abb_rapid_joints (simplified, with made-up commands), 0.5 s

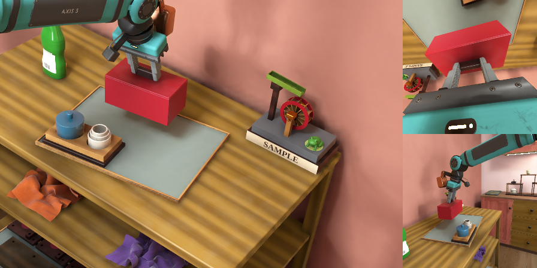R joints 6 11 95 5 55 -17, 831 -70 181, 32 4 -95, -14 99 -1, 46. Camera -206 -829 1032, 68 39 -62, 56 -83 9
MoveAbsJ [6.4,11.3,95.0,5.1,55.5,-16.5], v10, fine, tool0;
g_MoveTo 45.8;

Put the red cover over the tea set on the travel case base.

MoveAbsJ [1.9,0.3,106.3,3.5,55.1,-11.3], v300, fine, tool0;
g_MoveTo 40.0;
